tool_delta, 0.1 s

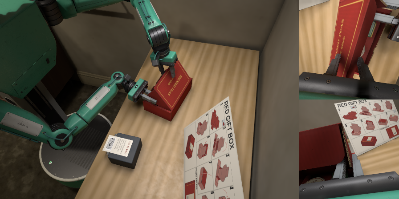R -38 789 589, 85 14 -50, -51 2 -86, 16. L 27 733 694, 19 98 -9, -87 21 44, 42. Base. Camera 905, -7 80 60, 100 8 0

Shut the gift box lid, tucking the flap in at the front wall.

R500499471498500498500 L500500503499500500499 B500500500
